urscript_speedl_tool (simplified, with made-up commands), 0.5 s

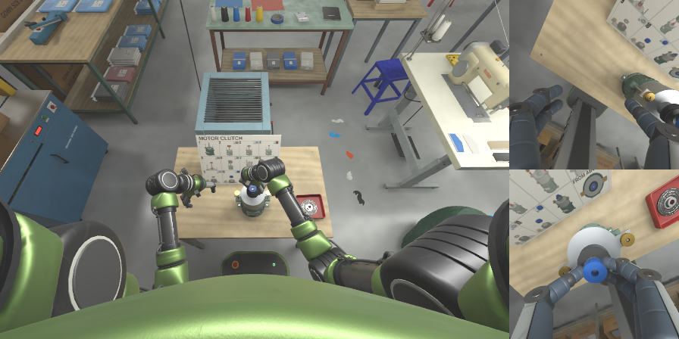R -8 834 334, 1 100 -1, 92 -2 -40, 23, tips 0 -21 145, 12 19 146, -12 20 146. L -218 799 281, 0 100 0, 86 0 51, 89, tips 0 54 145, 12 -53 146, -12 -53 146. Base. Head 0 63. Camera 1824, 0 89 45, 100 0 0

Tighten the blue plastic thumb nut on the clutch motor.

right: speedl(in_tool([0.000, -0.001, 0.000, 0.01, 0.00, 0.43]), a=5)
right: rq_move(239)
right: set_thumb([0.000, 0.000, 0.000])
right: set_index([0.000, 0.000, 0.000])
right: set_middle([0.000, 0.000, 0.000])
left: speedl(in_tool([-0.001, 0.001, 0.000, 0.00, 0.00, 0.00]), a=5)
left: rq_move(74)
left: set_thumb([0.000, 0.000, 0.000])
left: set_index([0.000, 0.000, 0.000])
left: set_middle([0.000, 0.000, 0.000])
set_base([0.000, 0.000, 0.000])
set_head([0.00, 0.00])
